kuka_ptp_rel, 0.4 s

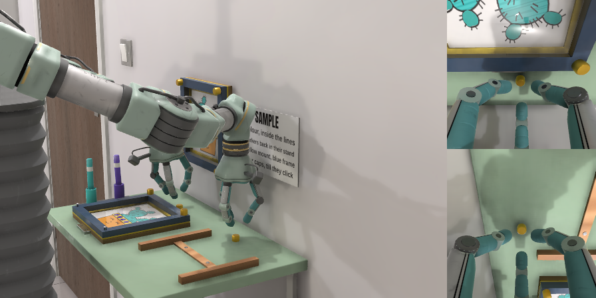R joints 62 15 -67 58 92 -105 -79, 601 -134 57, -1 0 -100, -87 49 1, 32, tips 0 -24 146, 21 12 146, -21 12 146. L joints 66 26 -87 82 85 -87 25, 577 139 56, 20 0 -98, -49 87 -10, 32, tips 0 24 146, 21 -12 146, -21 -12 146. Torso joints 481. Base. Camera -121 -1350 545, 48 85 -23, 87 -50 -1

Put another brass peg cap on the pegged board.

R: PTP_REL {A1 -0.14, A2 -0.29, A3 0.04, A4 -0.64, A5 -0.41, A6 0.47, A7 -0.53}
R: GRIP(32.3)
L: PTP_REL {A1 -0.28, A2 -0.59, A3 -0.16, A4 -0.84, A5 -0.72, A6 0.25, A7 -0.11}
L: GRIP(32.1)
